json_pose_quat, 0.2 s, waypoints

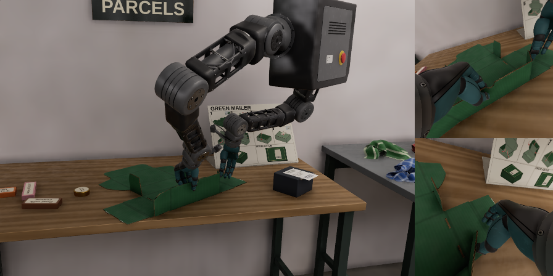R 320 11 50, 3 39 -92, 40 -85 -34, 58, tips 13 10 124, 21 83 125, 4 83 125, -12 84 121. L 303 222 62, -3 -24 -97, -97 26 -3, 0, tips 17 -39 123, 22 -51 126, 5 -50 124, -12 -48 121. Base. Camera -553 1281 597, 58 -78 -25, -80 -60 3
{"right": {"position": [0.320, 0.011, 0.050], "rotation": [0.191, -0.960, -0.199, -0.053], "gripper": 0.058, "thumb": [0.013, 0.010, 0.124], "index": [0.021, 0.083, 0.125], "middle": [0.004, 0.083, 0.125], "ring": [-0.012, 0.084, 0.121]}, "left": {"position": [0.303, 0.222, 0.062], "rotation": [0.086, 0.602, -0.789, 0.087], "gripper": 0.000, "thumb": [0.017, -0.039, 0.123], "index": [0.022, -0.051, 0.126], "middle": [0.005, -0.050, 0.124], "ring": [-0.012, -0.048, 0.121]}, "base": [0.000, 0.000, 0.000]}

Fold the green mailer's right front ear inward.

{"right": {"position": [0.337, 0.029, 0.050], "rotation": [0.191, -0.960, -0.198, -0.054], "gripper": 0.056, "thumb": [0.016, 0.012, 0.124]}, "left": {"position": [0.301, 0.223, 0.056], "rotation": [0.087, 0.604, -0.788, 0.084], "thumb": [0.020, -0.074, 0.105], "index": [0.018, -0.028, 0.113], "middle": [0.005, -0.043, 0.120], "ring": [-0.011, -0.043, 0.118]}}
